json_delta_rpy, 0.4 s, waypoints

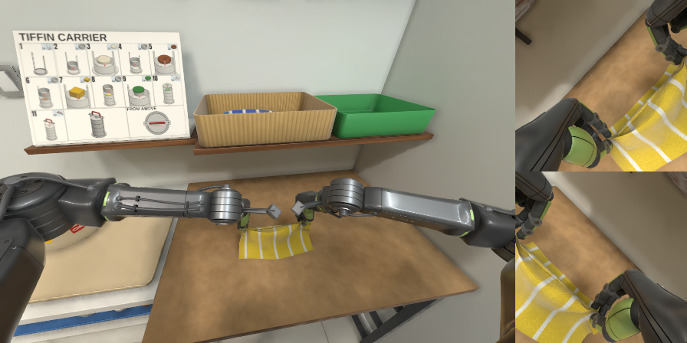R 459 -216 865, 0 -1 -100, 99 15 0, 0, tips 16 34 124, 23 51 124, 7 46 125, -10 43 56, -22 42 51. L 463 -22 863, 0 1 -100, -97 22 0, 0, tips 18 -37 124, 23 -52 125, 3 -46 125, -10 -43 56, -22 -42 51. Base. Head -9 34. Camera 110 -15 1316, 81 -12 -57, -15 -99 0

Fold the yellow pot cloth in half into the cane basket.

{"right": {"position": {"x": -3.0, "y": 1.0, "z": 20.9}, "rotation": {"roll": 0.5, "pitch": -1.0, "yaw": 0.5}, "thumb": {"thumb_x": 0.7, "thumb_y": 16.6, "thumb_z": -5.3}, "index": {"index_x": -1.4, "index_y": -5.5, "index_z": -2.7}, "middle": {"middle_x": -2.1, "middle_y": -7.0, "middle_z": -4.3}, "ring": {"ring_x": -0.1, "ring_y": 0.3, "ring_z": -0.2}, "little": {"little_x": 0.5, "little_y": -0.3, "little_z": 0.5}}, "left": {"position": {"x": -5.5, "y": 0.6, "z": 19.6}, "rotation": {"roll": -0.6, "pitch": -0.8, "yaw": 0.4}, "thumb": {"thumb_x": -0.4, "thumb_y": -16.1, "thumb_z": -6.0}, "index": {"index_x": -2.1, "index_y": 8.9, "index_z": -3.6}, "middle": {"middle_x": 2.6, "middle_y": 6.9, "middle_z": -3.8}, "ring": {"ring_x": -0.1, "ring_y": -0.3, "ring_z": -0.3}, "little": {"little_x": 0.7, "little_y": 0.8, "little_z": -0.2}}}
